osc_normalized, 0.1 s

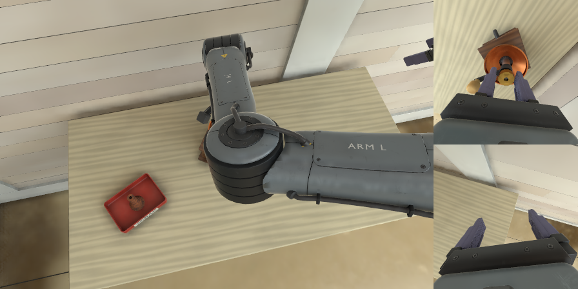R 339 -255 265, 49 -2 -87, 8 -100 6, 94. L 485 354 210, 0 0 -100, 100 -1 0, 40. Base. Camera 165 598 955, 34 -22 -92, -55 -84 0

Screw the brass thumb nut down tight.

[0.000, 0.000, 0.000, 0.000, 0.000, 0.000, -1.00, 0.001, -0.003, -0.002, -0.010, 0.005, 0.319, 0.15, 0.000, 0.000, 0.000]
